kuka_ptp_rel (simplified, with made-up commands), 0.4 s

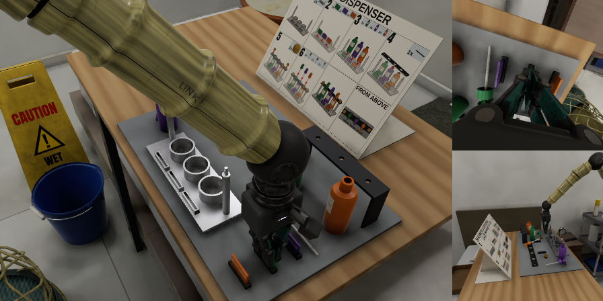R joints 140 7 -6 98 -2 -41 -110, 776 -336 51, 1 0 -100, -97 -23 -1, 3. Torso joints 515. Camera 592 -685 653, 22 69 -69, 95 -30 0

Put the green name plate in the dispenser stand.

PTP_REL {A1 1.11, A2 0.01, A3 -0.04, A4 -0.07, A5 -0.16, A6 -1.13, A7 0.09}
GRIP(0.0)
